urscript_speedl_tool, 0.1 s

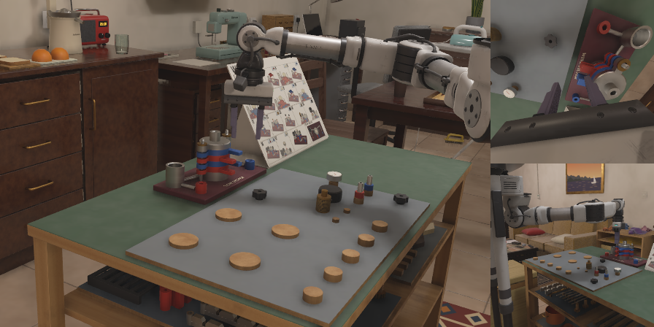R 23 354 1337, 0 100 1, -100 0 2, 46. Base. Camera 497, 2 31 95, 100 -6 0

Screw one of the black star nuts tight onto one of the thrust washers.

speedl(in_tool([0.209, -0.066, 0.129, -0.04, 0.04, -1.05]), a=5)
rq_move(148)
set_base([0.000, 0.000, 0.00])
